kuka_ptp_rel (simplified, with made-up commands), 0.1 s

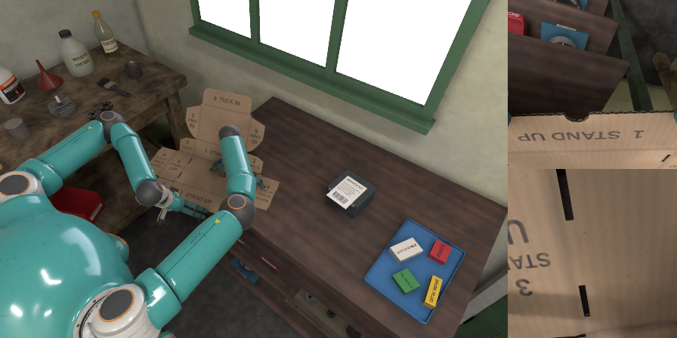R joints 108 26 -74 55 84 -82 -50, 627 7 818, 8 4 -100, -23 97 2, 126, tips 0 -104 125, 12 102 128, -12 102 129. L joints 105 42 -83 130 58 -100 33, 421 62 826, 45 13 -88, -23 97 3, 126, tips 0 76 145, 12 -74 146, -12 -75 146. Torso joints 395. Base. Camera 111 -556 1735, 48 45 -75, 64 -76 -4

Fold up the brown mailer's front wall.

R: PTP_REL {A1 0.00, A2 -0.22, A3 0.01, A4 -0.56, A5 0.05, A6 0.03, A7 -0.35}
L: PTP_REL {A1 -0.55, A2 -0.30, A3 -1.73, A4 -0.51, A5 -3.16, A6 0.03, A7 0.31}
